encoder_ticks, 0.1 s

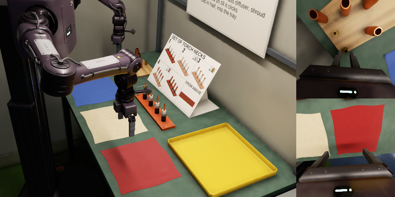R joints 78 60 -92 115 -81 -11 115, 401 -242 162, 0 0 -100, 49 -87 0, 110. L joints 88 104 -123 89 -56 1 70, 238 601 70, -1 0 -100, -10 -99 1, 27. Torso joints 847. Base. Camera 550 -1287 970, -5 84 -54, 100 8 3
2931,2728,1005,3354,1126,1924,3358,110,3053,3226,646,3064,1416,2058,2846,27,847,0,0,2048

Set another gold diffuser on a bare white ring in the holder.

2930,2729,1005,3356,1126,1923,3358,110,3042,3210,618,3052,1459,2068,2852,27,847,0,0,2048
